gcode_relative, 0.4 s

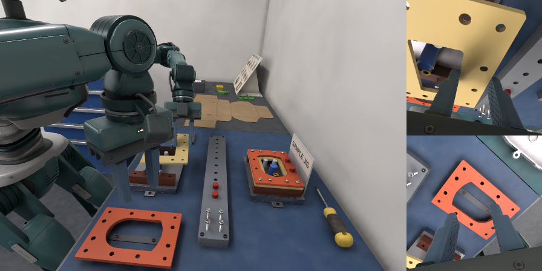R 407 -285 977, 0 0 -100, -61 -79 0, 40. L 428 21 899, 6 -47 -88, 99 11 1, 36. Base. Camera 519 -551 1202, -5 90 -43, 100 7 4

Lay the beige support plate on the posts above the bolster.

T2 G91 G1 X-19.4 Y-15.8 Z-9.4 A0.1 B0.1 C-5.3 S0.4
